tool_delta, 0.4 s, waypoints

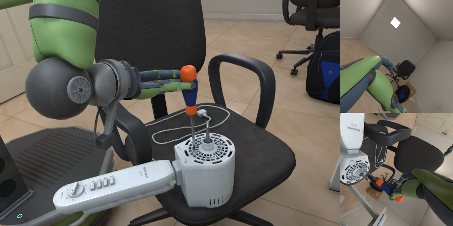R 16 219 474, 93 18 33, -37 26 89, 21, tips 25 49 144, 21 87 145, 5 83 147. L -295 -27 1281, 96 27 -11, -15 12 -98, 118, tips 15 27 141, 23 -110 144, 6 -110 144. Camera 987, -5 52 86, 100 10 0

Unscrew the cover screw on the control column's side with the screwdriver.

R491501499514505500485t503535487i502478497m501485496 L500500501500500500500
